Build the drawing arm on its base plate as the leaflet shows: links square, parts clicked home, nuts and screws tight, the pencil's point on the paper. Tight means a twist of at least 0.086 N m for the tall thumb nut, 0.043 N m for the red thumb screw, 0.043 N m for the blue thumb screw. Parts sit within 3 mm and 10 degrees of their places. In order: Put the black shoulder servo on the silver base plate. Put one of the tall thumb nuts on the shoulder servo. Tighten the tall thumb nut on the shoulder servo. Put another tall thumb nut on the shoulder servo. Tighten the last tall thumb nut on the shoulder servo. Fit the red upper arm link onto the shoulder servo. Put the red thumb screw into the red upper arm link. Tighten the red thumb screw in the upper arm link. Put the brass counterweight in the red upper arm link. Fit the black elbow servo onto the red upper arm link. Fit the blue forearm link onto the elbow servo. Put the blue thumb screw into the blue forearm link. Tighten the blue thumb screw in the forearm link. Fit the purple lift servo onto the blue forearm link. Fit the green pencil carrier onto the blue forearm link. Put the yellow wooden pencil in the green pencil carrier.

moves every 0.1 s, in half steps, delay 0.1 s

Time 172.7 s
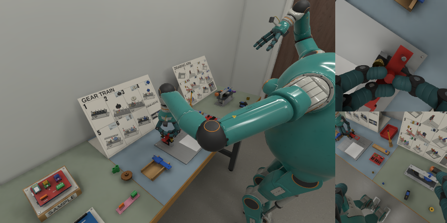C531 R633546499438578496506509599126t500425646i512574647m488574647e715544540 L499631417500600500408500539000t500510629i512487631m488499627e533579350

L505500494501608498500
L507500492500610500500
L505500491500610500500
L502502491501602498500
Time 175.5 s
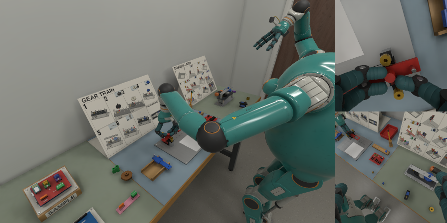C531 R633546499438578496506509599126t500425646i512574647m488574647e715544540 L499631417500600500412500453008t500513629i512487631m488489631e533582351

L500500500500502500500t500499500i500499499m500505500
L500502500500504500500t500502500m500505500
L500502500500510500500t500498498i500505498m500502498
L503500500500548500500t500494496i500508497m500503497e501502498
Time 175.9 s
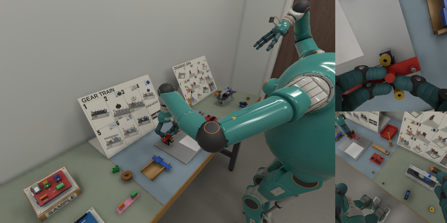C531 R633546499438578496506509599126t500425646i512574647m488574647e715544540 L498631417500600500410500456005t500512629i512486631m488494631e533582351

L504498501501588498500t500492495i500509496m500504496
L504500501501606498500t500496498i500506498m500501499
L506500500502608501500t500495497i500507497
L505500497502608501500t500494496m500500499
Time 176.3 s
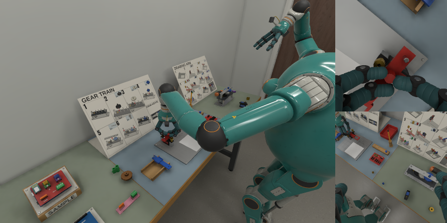C531 R633546499438578496506509599126t500425646i512574647m488574647e715544540 L499631417500600500402500519002t500511629i512487631m488497628e533581350

L505500497501608498500t500493496i500508496
L505500494501608498500t500492495i500509495m500502499
L504500493500610500500
L502500491500610500500t500490495i500511495m500503500
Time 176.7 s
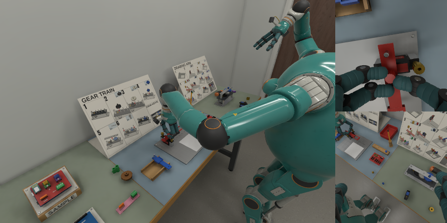C531 R633546499438578496506510599126t500425646i512574647m488574647e715544540 L500631416500600500457500590001t500511629i512488631m488498627e533577349

L502500491500602500500
L501500493500562500500t500490494
L500502494500522500500i500511494
hold
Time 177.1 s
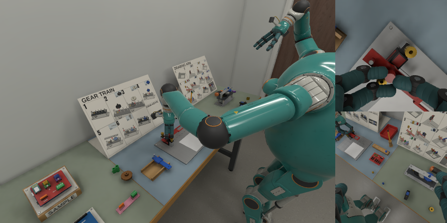C531 R633546499438578496506509599126t500425646i512574647m488574647e715544540 L501631416500600500505500600000t500511630i512488631m488500627e533576348

hold
L498502496498476499500t500493495i500508495
L500500497498452499500t500497499i500503499
L498500499500426500500t500501500i500499500m500499500
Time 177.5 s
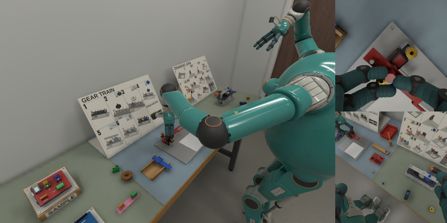C531 R633546499438578496506510599126t500425646i512574647m488574647e715544540 L501631416500600500493500600000t500511630i512488631m488500627e533576348

L497502500500408500500t500502500i500498500m500497500e502516504
L496502502499398502500t500504499i500496500m500496500
L496502502499396502500t500504499i500495500m500495500
L496500502500398500500t500504500i500498500m500490502
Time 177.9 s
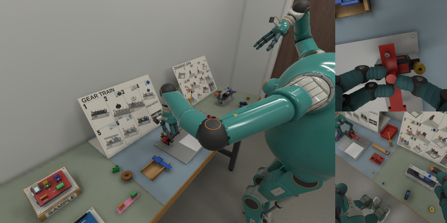C531 R633546499438578496506509599126t500425646i512574647m488574647e715544540 L500631416499600500425500566007t500515629i512485631m488496627e533579349

L496500502498400499500t500502500i500500499m500490503
L496500502498400499500m500492503
L495500503499400502500t500499500m500495502
L494500500499400502500
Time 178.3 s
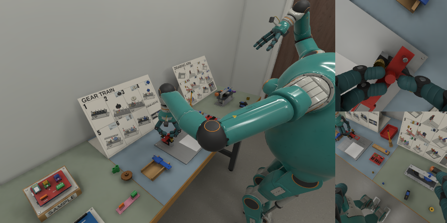C531 R633546499438578496506509599126t500425646i512574647m488574647e715544540 L499631417500600500400500505014t500517629i512484631m488487630e533580350

L496500499500408500500
L498500499500442500500
hold
hold
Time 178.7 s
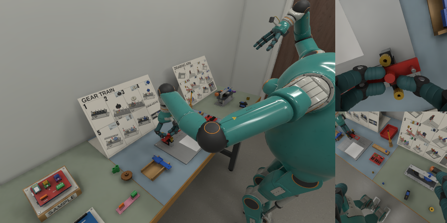C531 R633546499438578496506509599126t500425646i512574647m488574647e715544540 L498631416500600500412500453014t500516629i512484631m488485630e533582351

L500500500500500500500
hold
Lt500495500i500504500m500504500
L500500500500502500500i500505500
Lt500495500i500505500m500505500
L500500500500502500500t500496500i500500499m500505500
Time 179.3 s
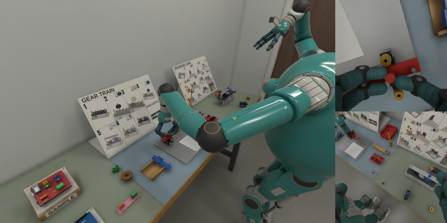C531 R633546499438578496506509599126t500425646i512574647m488574647e715544540 L499631416500600500411500454007t500512630i512487631m488489630e533582351

L500500500500502500500t500502500i500499500
L500502500500502500500m500505500
L500502500500510500500t500500499i500501499m500499500
L502500501500548500500t500495497i500504498m500502498
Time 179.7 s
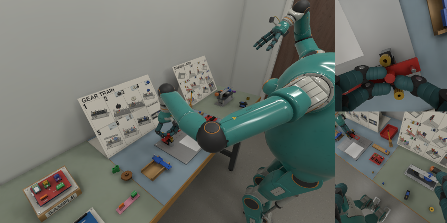C531 R633546499438578496506509599126t500425646i512574647m488574647e715544540 L499631416500600500410500456006t500513630i512486631m488493630e533582350

L504498501500588500500t500491495i500507496m500504496
L504498501501606498500t500490494i500509496m500507496e500494497
L506500500501608498500
L507500498502608501500i500510495
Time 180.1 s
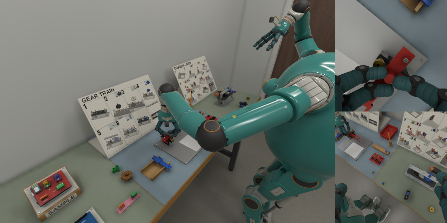C531 R633546499438578496506509599126t500425646i512574647m488574647e715544540 L499631417500600500402500519001t500510629i512487631m488497627e533580350

L508500497500610500500t500491494
L507500495501610498500m500501500
L507500492501608498500t500490494
L505500491500608500500
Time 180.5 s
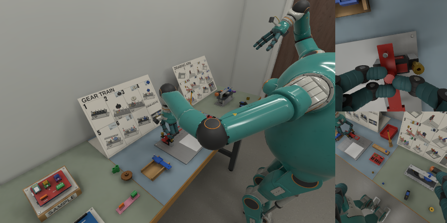C531 R633546499438578496506509599126t500425646i512574647m488574647e715544540 L500631416500600500456500590000t500510629i512487631m488499627e533577349

L504500490500602500500
L502500491500564500500
hold
hold
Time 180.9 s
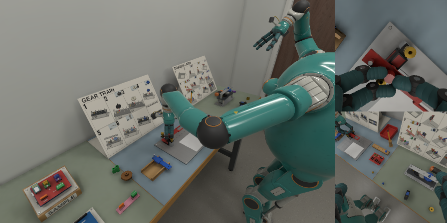C531 R633546499438578496506510599126t500425646i512574647m488574647e715544540 L501631416500600500504500600000t500510629i512487631m488499627e533576348

hold
L500500494500478500500t500495497i500505498
L500500497498452499500t500500499i500501500
L500500497498426499500t500502500i500498500m500498500
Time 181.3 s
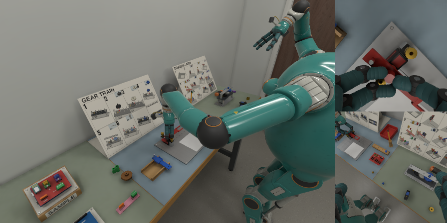C531 R633546499438578496506510599126t500425646i512574647m488574647e715544540 L501631416500600500494500600000t500510630i512487631m488499627e533576348

L498500499499408502500t500503500i500496500m500497500
L496500502499400502500t500503500i500495500m500495501e502516504
L495500503500398500500t500504500m500490502
L496502502500398500500i500500499m500490503
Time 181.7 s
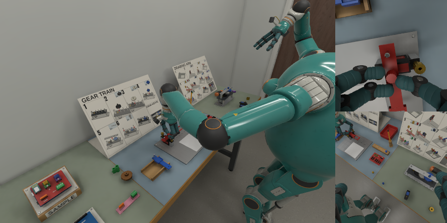C531 R633546499438578496506509599126t500425646i512574647m488574647e715544540 L500631416500600500432500573008t500514630i512484631m488496627e533578349

L496500502497400500500t500502500i500502500
L496500502497400500500i500502500m500495502
L495500503500400500500
L494500500500400500500t500499500m500498501
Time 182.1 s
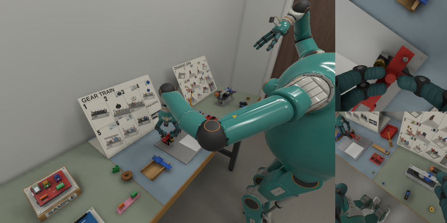C531 R633546499438578496506509599126t500425646i512574647m488574647e715544540 L499631417500600500400500497014t500517630i512485631m488486630e533581350

L494500498499406502500t500499500
L497500497499442502500
L500500500500480500500
hold
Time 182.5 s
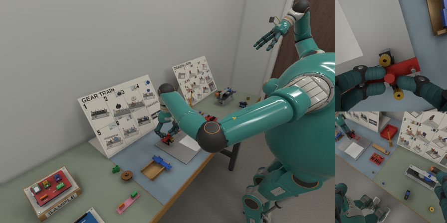C531 R633546499438578496506509599126t500425646i512574647m488574647e715544540 L498631416500600500411500454014t500516630i512485631m488486630e533582351

hold
Lt500496500i500504500m500504500
L500500500500502500500t500495500i500505500m500505500
Lt500495500i500505500m500505500
L500500500500502500500t500496500i500500499m500505500
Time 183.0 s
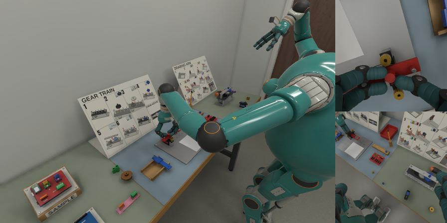C531 R633546499438578496506509599126t500425646i512574647m488574647e715544540 L499631417500600500411500454007t500512630i512487631m488489631e533582351

L500502500500504500500t500501500m500505500
L500502500500510500500m500505500
L503500500500548500500t500499498i500503499m500501499
L504500501500588500500t500494497i500506498m500502498
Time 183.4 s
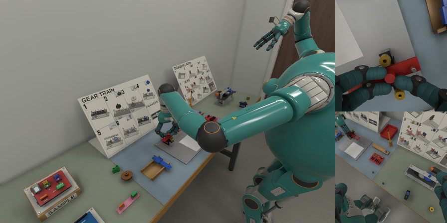C531 R633546499438578496506509599126t500425646i512574647m488574647e715544540 L499631417500600500408500462005t500512630i512486630m488494631e533582351

L504500501501604498500t500492495i500508497m500503497
L506500500501608498500t500492495m500504497
L507500498501610498500t500491495i500509496e502496494
L505500497500610500500t500491494i500509495m500503498
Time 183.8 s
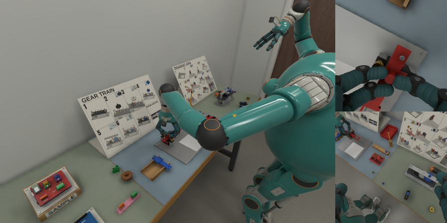C531 R633546499438578496506509599126t500425646i512574647m488574647e715544540 L500631417500600500412500548001t500511629i512487631m488497627e533579350

L507500495500608500500t500490494i500510495
L505500494501608498500i500511495
L504500493501610498500
L502500491503602500500m500501500
